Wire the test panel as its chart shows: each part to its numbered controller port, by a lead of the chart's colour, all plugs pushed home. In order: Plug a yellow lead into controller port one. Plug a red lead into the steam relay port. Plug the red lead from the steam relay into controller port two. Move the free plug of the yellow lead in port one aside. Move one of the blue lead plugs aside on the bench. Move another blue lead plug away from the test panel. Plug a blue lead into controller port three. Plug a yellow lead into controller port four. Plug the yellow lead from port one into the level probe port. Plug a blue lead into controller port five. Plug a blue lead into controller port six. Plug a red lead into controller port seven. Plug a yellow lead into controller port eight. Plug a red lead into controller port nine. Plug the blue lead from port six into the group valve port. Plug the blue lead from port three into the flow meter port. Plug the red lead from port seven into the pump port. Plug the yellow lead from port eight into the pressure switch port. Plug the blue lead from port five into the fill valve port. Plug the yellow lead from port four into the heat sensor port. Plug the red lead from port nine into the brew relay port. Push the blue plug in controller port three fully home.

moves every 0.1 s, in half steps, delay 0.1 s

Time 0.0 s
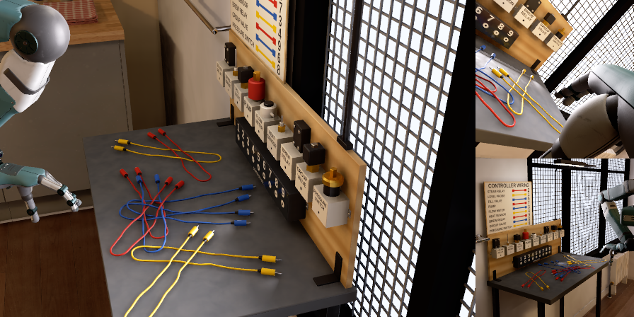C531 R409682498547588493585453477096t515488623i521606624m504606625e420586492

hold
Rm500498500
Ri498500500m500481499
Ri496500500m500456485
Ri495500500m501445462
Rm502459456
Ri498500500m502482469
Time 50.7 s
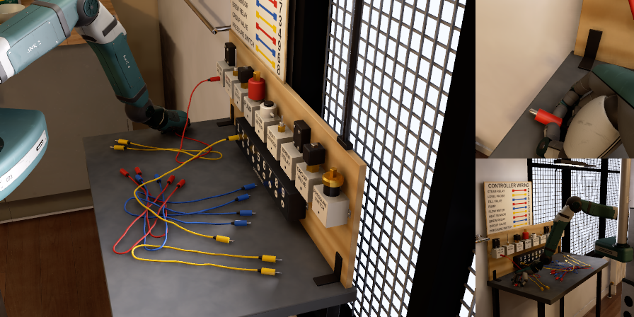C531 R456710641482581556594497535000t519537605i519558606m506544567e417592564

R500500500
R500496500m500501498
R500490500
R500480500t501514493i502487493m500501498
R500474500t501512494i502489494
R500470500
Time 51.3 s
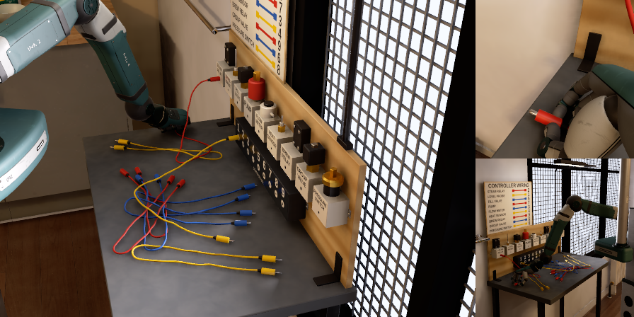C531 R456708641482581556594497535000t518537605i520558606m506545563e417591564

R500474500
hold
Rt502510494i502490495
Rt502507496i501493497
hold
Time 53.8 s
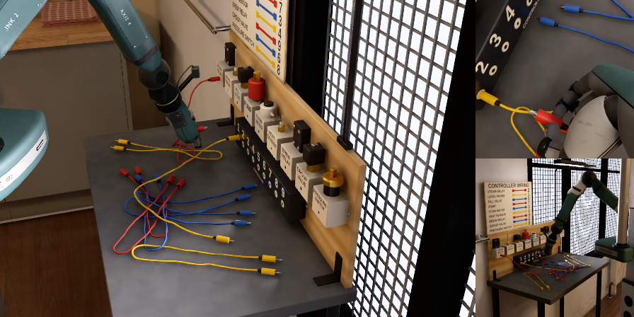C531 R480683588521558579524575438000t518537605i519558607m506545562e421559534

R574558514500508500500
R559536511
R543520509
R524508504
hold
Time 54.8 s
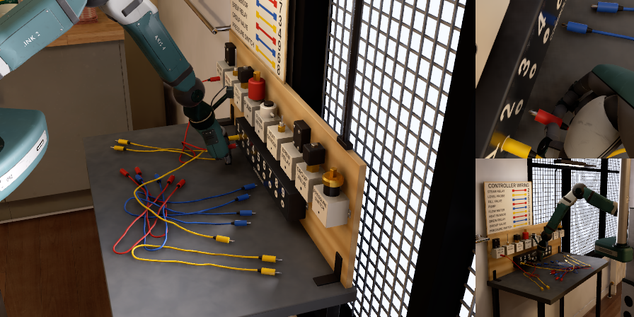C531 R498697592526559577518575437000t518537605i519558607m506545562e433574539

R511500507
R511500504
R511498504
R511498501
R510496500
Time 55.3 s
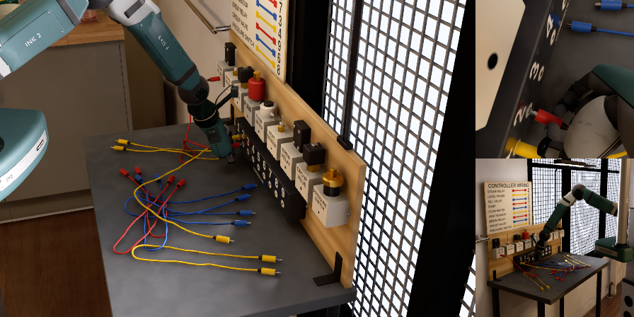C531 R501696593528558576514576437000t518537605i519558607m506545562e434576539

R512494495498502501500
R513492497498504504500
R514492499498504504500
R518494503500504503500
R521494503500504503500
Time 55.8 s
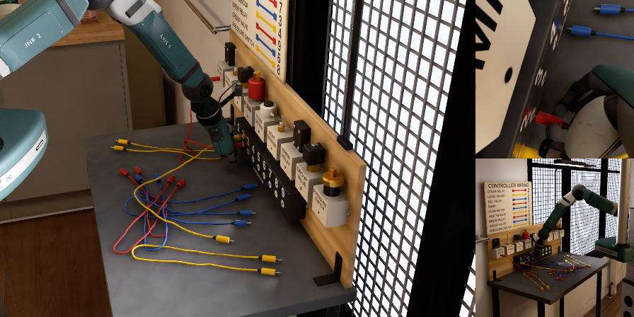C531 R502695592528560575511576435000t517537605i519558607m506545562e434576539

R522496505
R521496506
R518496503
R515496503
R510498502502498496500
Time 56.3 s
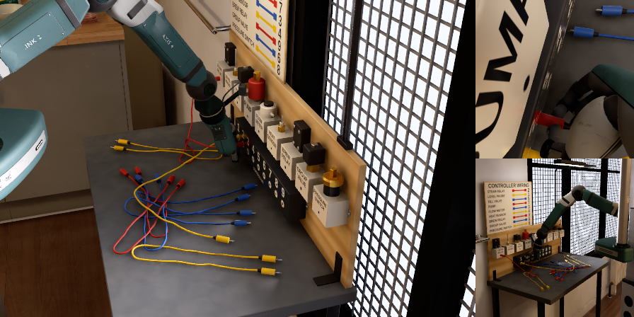C531 R504695593529561574509575435000t515537605i519558607m506545562e435577539

R503498500502496493500
hold
hold
R504498502
hold
Rt503514492i502487493
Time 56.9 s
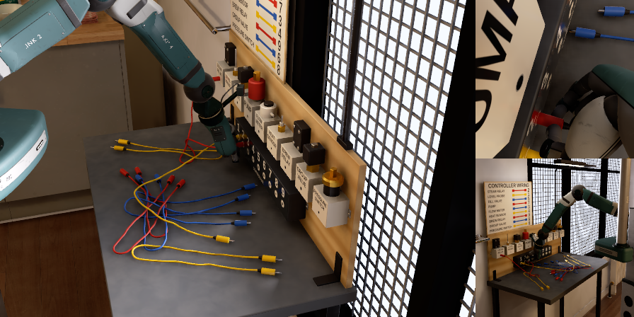C531 R504695593529559575512576436000t516537605i519558607m506545562e435577539

R503498500t501505498i501495498
R502498499t500499500i499501500
Rt500497500i497503499
R497496497t500495500i499504499
R487486485t500492500i498508500m500499505
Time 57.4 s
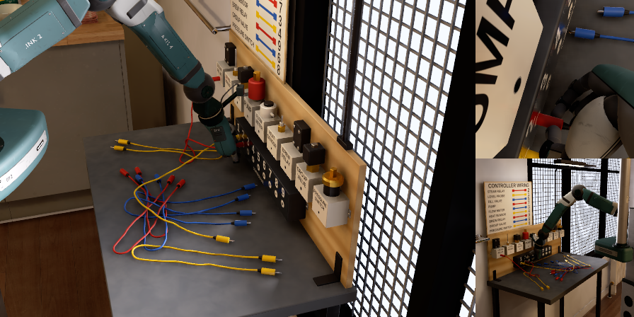C531 R504695592529559575512576436002t515535606i519560608m506545562e435576539

R476472468499498498500t501492501m500499506
R472470450495484491500m500501507
R478476438489468483500i500501500m500500506
R489490429483450476500t501500500m500500505
R498498424476440471500m500499504
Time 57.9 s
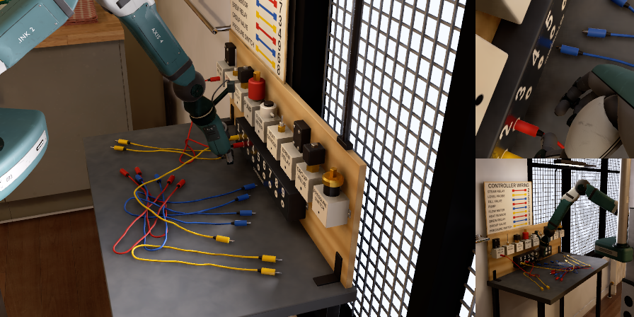C531 R499690583525560576523573435015t516526606i517568608m506545570e432568533

R501504422472438469500
R502504423471438467500
R499504423466436465500
R499504426462438466500
R499504426461438468500
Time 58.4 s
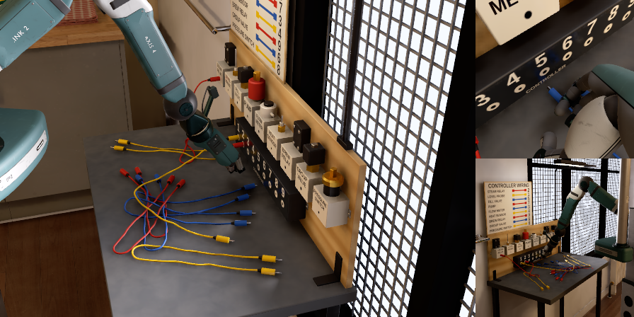C531 R498691564504574567573544448014t517526606i517568607m506544574e434564524

R499504426458440467500
R497504427455440467500
R496506429452442467500
R496506429449442467500
R494506427446444469500
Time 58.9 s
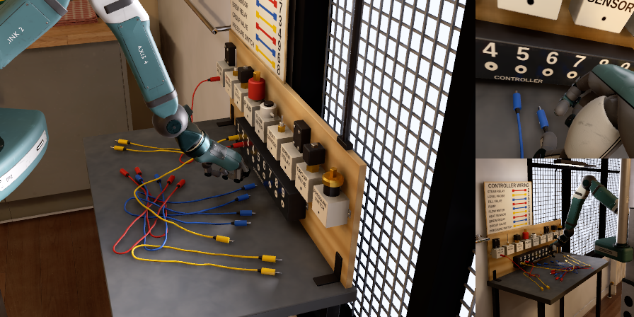C531 R497693544501594535599504486014t517526606i517568607m506544574e435562516

R493506428443444469500
R493508428442446470500
R491510430440448471500
R493510428437450471500
R491512430437454474500
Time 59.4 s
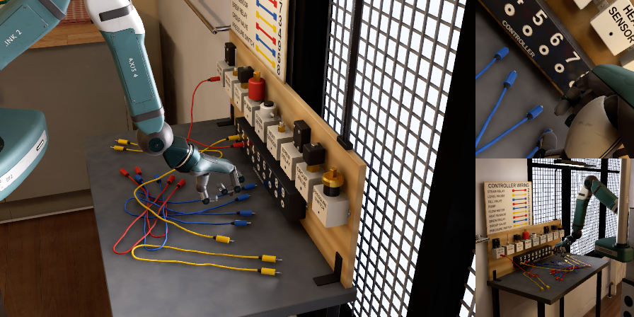C531 R497695525522597492591483538014t517526606i517568607m506544574e437563509

R492514434438458475500
R496520441445466480500
R498528450456474484500
R501536466472486492500
R503538482
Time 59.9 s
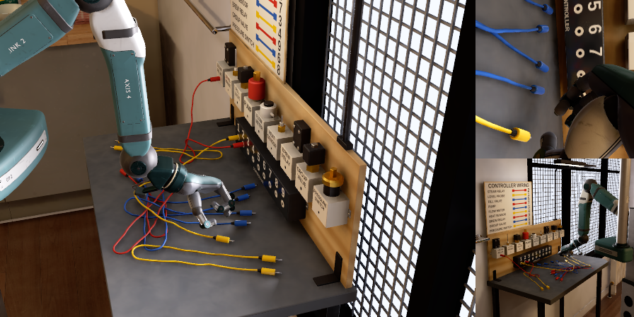C531 R497698508549578460569494572014t517526606i517568607m506544574e443569505

R504526492
R502510496499500498500
R499502498
hold
R500502500t500501500
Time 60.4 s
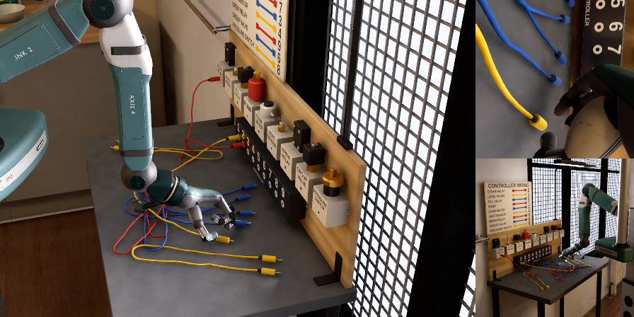C531 R497704506551574457567497574014t517526606i517568607m506544574e447575504

R506510498t500504499i500496499m500500499
R507520496500502500500t500502500i500497500m500500501
R506526495t501505498i501495498m500500499
R503524497t500499500i500500501m500500501
R500514500t501504499i501496499m500500499
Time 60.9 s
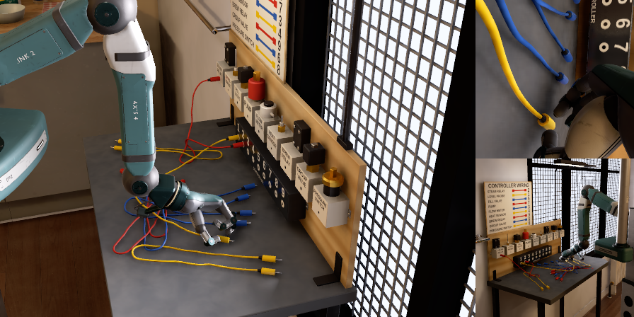C531 R498707505551574456568497573009t517530606i518564607m506543574e449578504

Rt500498501i500501501m500500501
hold
Rt501497502i499503501
Rt501497502
Rt501501502i500498501
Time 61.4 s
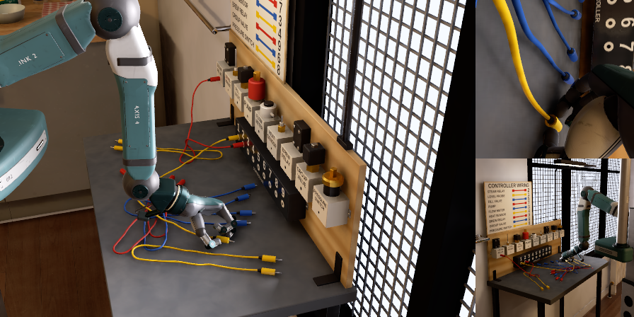C531 R498709505551574456568496573008t517530605i518564607m506543574e450580504

R500504500t501503501i500496501
Ri501495500
R500506500t501503500i501495500
Ri501495500
R499506498t501502500i501495500
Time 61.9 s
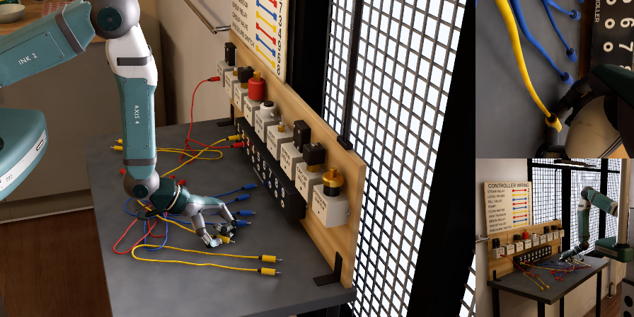C531 R498708505551574457568496573005t517533606i518562608m506543575e450580504

Rt501499500i500498499
Rt501507496i501492495m500500498
Rt502514492i503486491m500500497
Rt503517491i504483490m500500497
Rt502516492m500500497
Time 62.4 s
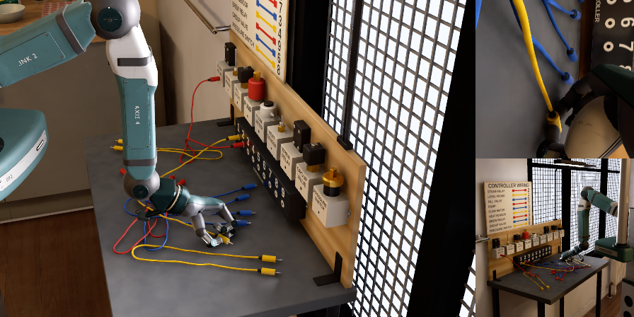C531 R499709505551574457568496573001t517535605i518559607m507544573e450580504

R496494495t503517491i504482490m500500497
R494480492m500500497
R481474477500504500500t502516490m500500497
R463478461500508500500t501513493i503487492m500500497
R453486448500512500500t500509495i502491494m500500497
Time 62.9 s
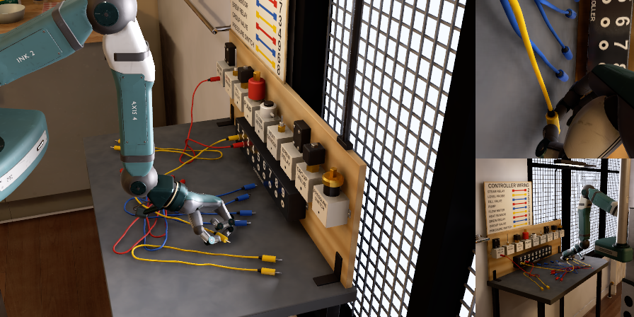C531 R497705503550574456569497572001t519535606i518558608m507544568e448576503

R450492442500514500500t500507496i502492495m500500497
R449498441500514500500t500509495i502490494m500500497
R449500441500516500500t499507496i501492495
R451502440500516500500m500501498
R452502441500516500500
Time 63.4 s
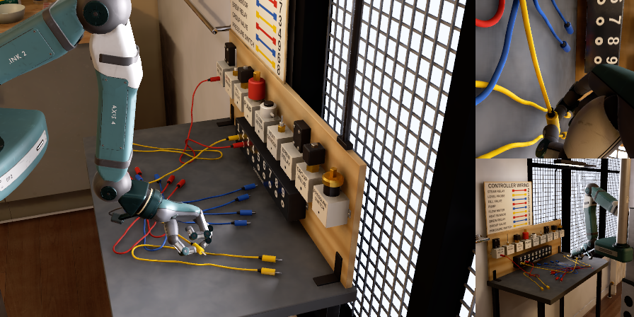C531 R484704489545575451577496564001t518535606i518558608m507544564e447575494

R453508443497516500500
R457514447498514501500
R471522464500510500500
R486526483500506500500
R496522493
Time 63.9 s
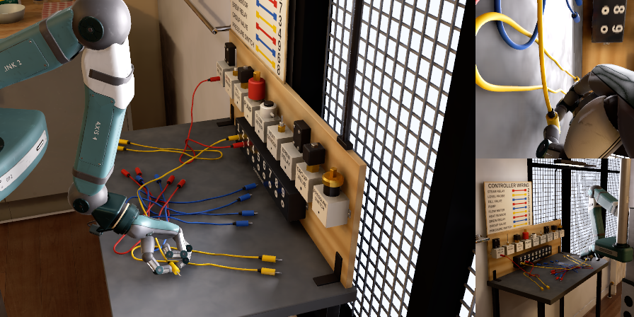C531 R473706477538574445584497554002t518535606i518558608m507545562e449579485

R500510497
Rt501508497
Rt501510495i502489494
Rt501512494i503487493
Rt501513493i503486492
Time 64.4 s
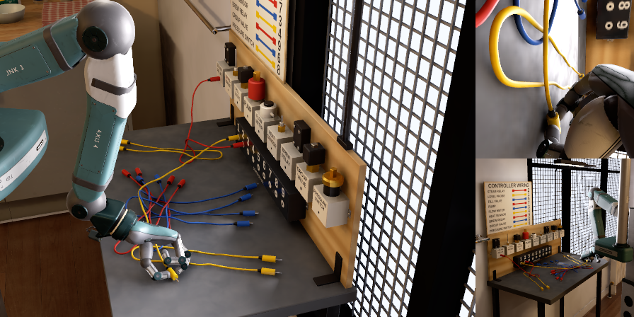C531 R473708476538574445585496553002t518535605i518559607m507545562e450582484

Rt500507497i501493497
Rt500499500i499500500
Rt500497500i500502500
Rt500495500i499505500
R500498500t500494502i499507501m500499503
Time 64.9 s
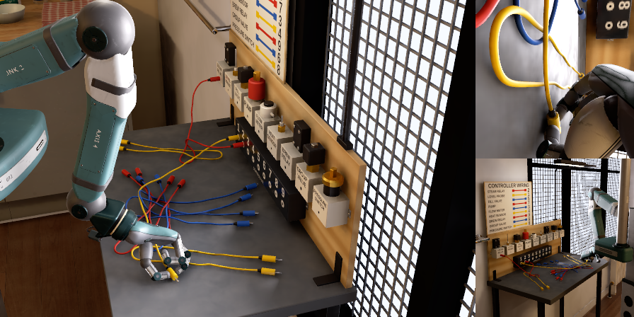C531 R473708476538574445585496553003t517534605i518559607m507545562e450582484

R500486500t500494502i499508501m500499506
R500476500t500497501i499504500m500500507
R500472500i500501500m500500506
R500480500t500501500i500499500m500500506
R500490500
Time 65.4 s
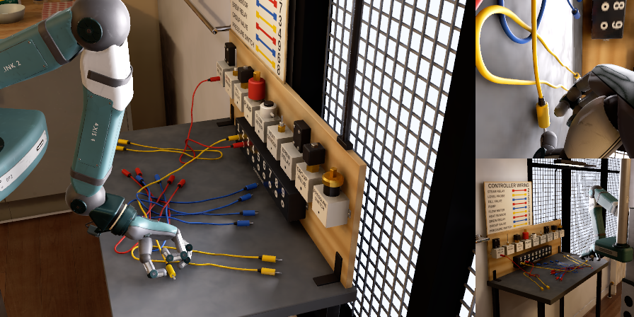C531 R473705476538574445585497553013t517527606i517567607m507544570e448577484

R500498500
hold
Rt500499500i500502500
R504488505500498500500t500498500
R510470515500496500500
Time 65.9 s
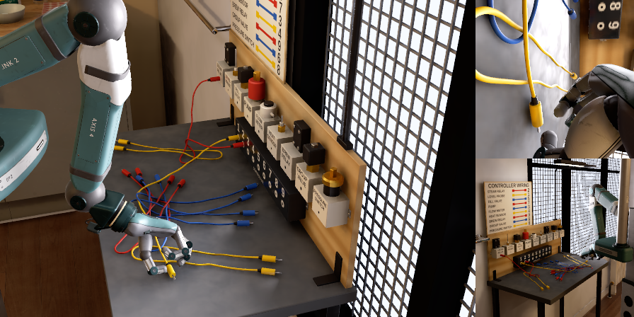C531 R473703476538574445585497553012t517528606i517566607m507544574e447576484

R526458538500488500500
R546456566500480500500
R565460592500474500500
R577466610500470500500
R585478622500470500500
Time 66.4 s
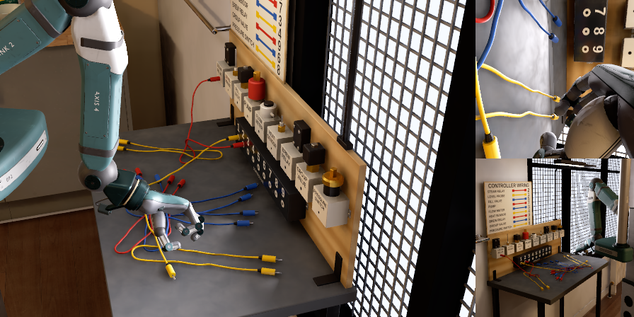C531 R481694488544574450577497564014t517526606i517568608m507544574e441565494

R587490628502470499500
R584506628502474499500
R580522623502476499500
R572532609500480500500
R561538590500484500500
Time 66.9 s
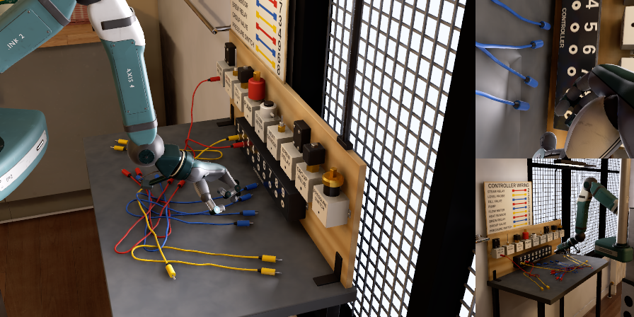C531 R503693519555574462560497580014t517526606i517568608m507544574e440566510

R542542561
R523546531
R509536511
hold
R500504503500500500500
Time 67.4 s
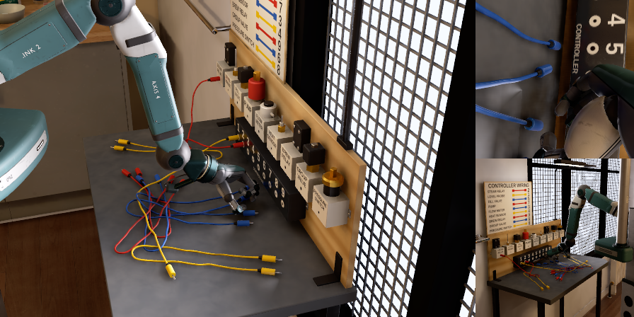C531 R513703532558574466554497584014t517526606i517568608m507544574e446578517

hold
hold
R503508497
R509516495500502500500
R509524495
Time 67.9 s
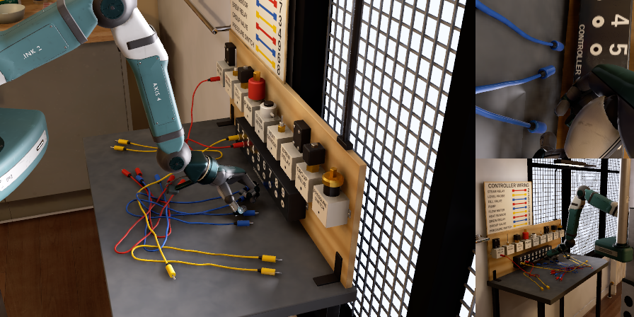C531 R513704532558574466554497584014t517526606i517568608m507544574e446579517

R505526496
R502520499
hold
R500504500
hold
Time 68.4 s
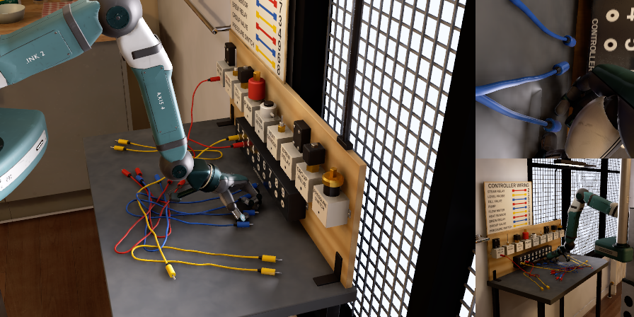C531 R514708531558574465554497584014t516527606i517568607m507544574e449583517

Rt502500501i500499500
R500504497t501504501i500495501
R501504494500502500500
R498504491i501495500
R498506488500502500500t501502500i501495500
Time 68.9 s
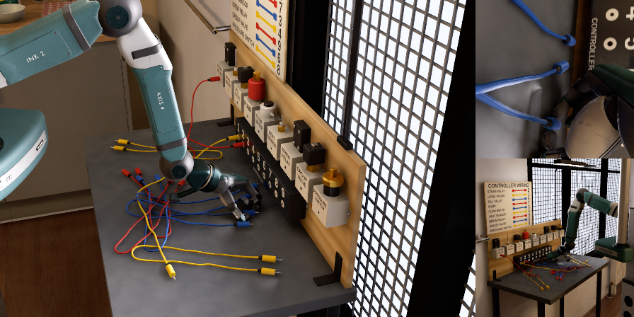C531 R514708531557574465555496584009t516530606i517564608m507544574e449583517

Rt501501500i501495500
R498506494t501497501i500499500
Rt501504498i501493497m500500499
Rt502512494i503487492m500500497
Rt503516492i504483490
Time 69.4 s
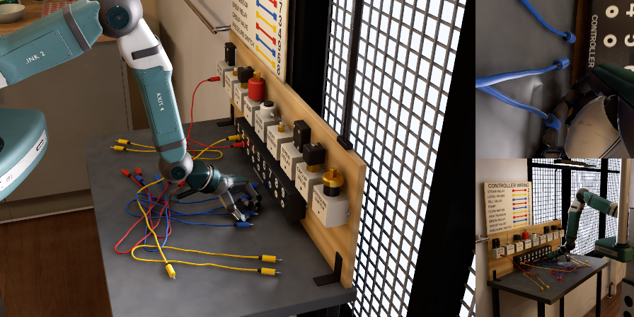C531 R514709530557574465555496583004t517533605i518560607m507544573e449583516

Ri502487493m500500497
Rt502515494i503485493m500500497
Rm500500497
R496496495i502484491m500500497
R497478490500502500500t502514492m500500497
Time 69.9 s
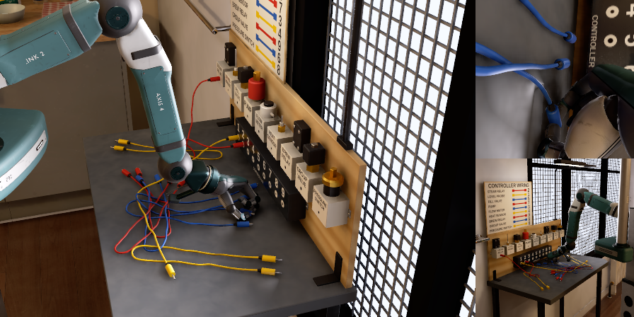C531 R514708530557574465556496583000t518537604i518558607m507544568e449583516

R492470471500506500500
R478476445500510500500t502510494i503487492m500500497
R472488428500514500500t501506497i502491495m500500497
R468496420500514500500t500504498i501493497
R469502422500514500500t500506497i501493496m500501498
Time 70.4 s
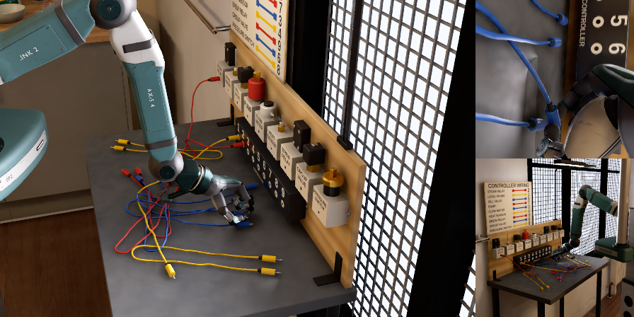C531 R509704518554574461562496579000t518536605i519558607m507544564e447577511

R469510424498514501500t500505498
R477520441500512500500
R489528468
R495526488
R499514496498500501500
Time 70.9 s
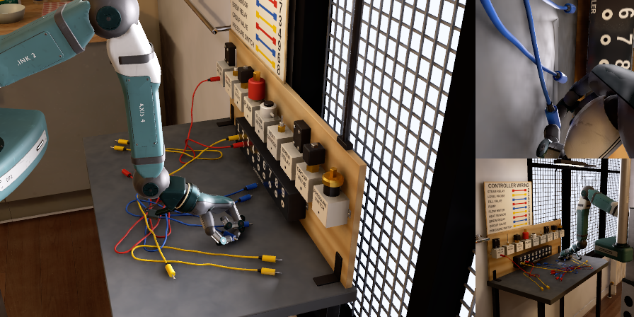C531 R504708505551574456569496573001t518535605i518558607m507545562e449579503

hold
Rt501507497i502492496
Rt501509495i502489494
Rt501510496
Rt500505498i501494497
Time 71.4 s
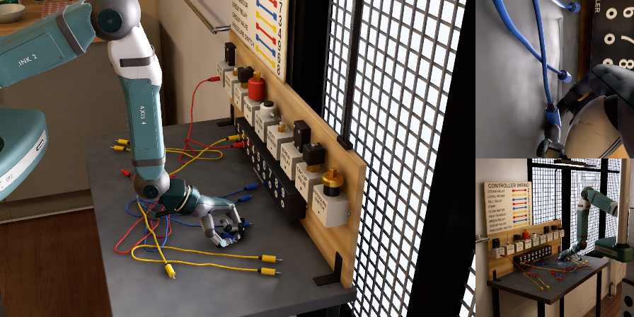C531 R504708504550574456569497573001t518536604i518558607m507545562e450580503

Rt500499500i500500501
Rt500497500i500502500
R500504500500500500500t500495500i500504500
Rt500494502i499507500m500499503
Rt500494502i499508501m500499506
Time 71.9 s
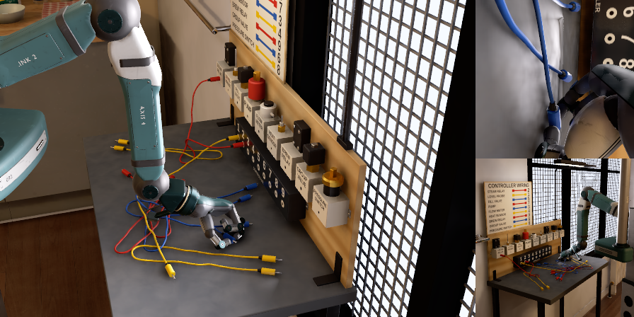C531 R504709504550574456569496573005t517532604i519560606m507545562e450580503

Rt500494503i499507502
Rt500494503i499505502m500500506
Rm499500506
Rt501501501i500498500
R501496502t502506498i501493497m500500501
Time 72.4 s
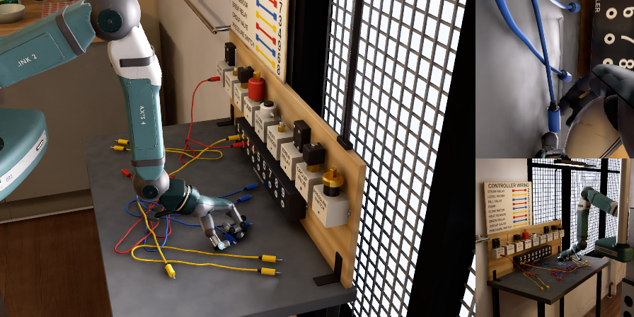C531 R504709504550574456569497573013t516527606i517568608m506544572e450580503

R500488500t502511496i502488495m500500497
R503478500t502512495i502489495
R500472500t500496502i499504503m500500502
R500478500t499492503i498508504m500500502
Rm500500502
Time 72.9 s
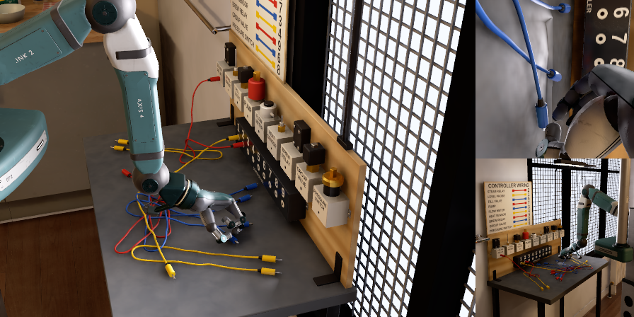C531 R504704504550574456569497573003t518534604i518561606m506543572e448577503

R500498500t500496501m500500502
Rt500499501
hold
Ri500499500
hold
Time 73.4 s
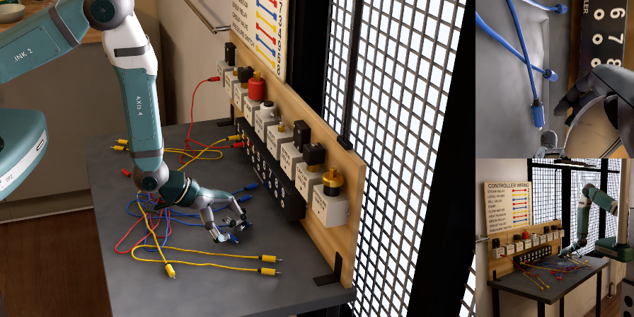C531 R504703504550574456569497573012t517528607i517566608m506543574e447575503

hold
hold
R500480510500498500500t500498500i500502500
R503460526500494500500
R505450560499486498500
R508452595497478497500
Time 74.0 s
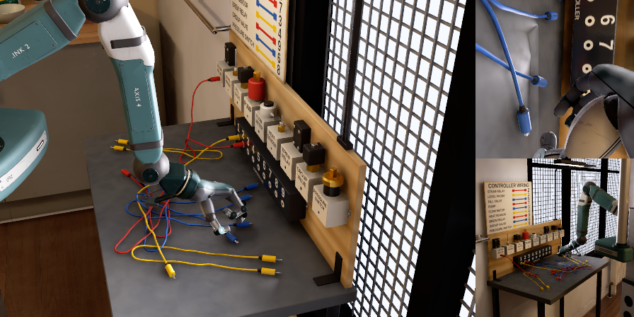C531 R504698508552574457566497575014t517527607i517567608m506543574e445572504

R510462626497470497500
R511474643496468495500
R511498649498468494500
R509520643499470496500
R509536625499476496500
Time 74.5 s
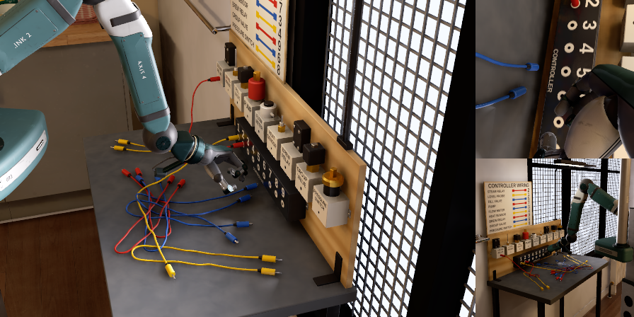C531 R507692540564571470545497589014t517526607i517568608m506543574e439568518

R507542600499480496500
R507548562
R506546529
R504532507
R500512503500500500500
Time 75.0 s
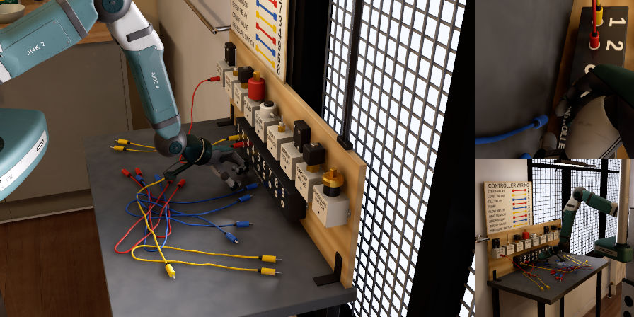C531 R509703558568569477535497594014t517526607i517568608m506543574e442579530

hold
hold
R509510495500500497500
R518518493498500494500
R515526493
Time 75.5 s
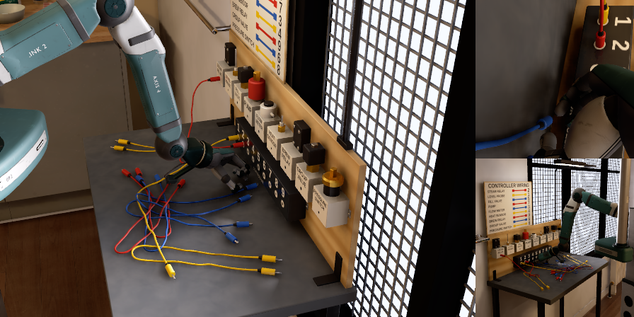C531 R510705558569568477535496594014t517526607i517568608m506543574e443582530

R507526496
hold
R500506500
Rt501499500
hold
Rt502504501i501495500
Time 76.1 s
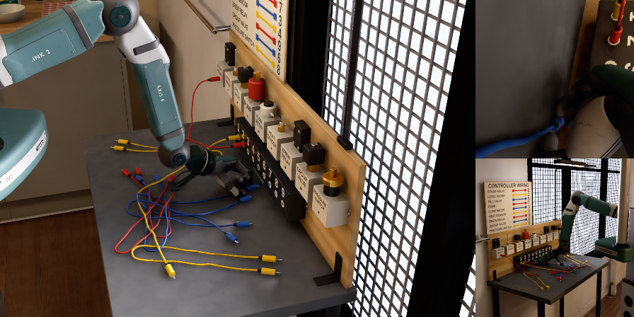C531 R512708557570567477535497594014t516526606i517568608m506543574e445586530

R500504500
Ri501495500
R501506502t501503500i500495500
Ri500495500
Rt501502500i500495500
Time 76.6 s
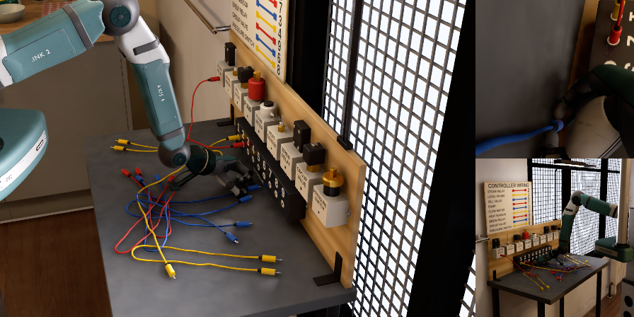C531 R512708557570567477535496594007t516530606i518562608m506543574e445586530

R500506497499500498500t502503500i501495500
Ri501495500
Rt501504500i501495500
Ri501495500
Rt501504500i500499500
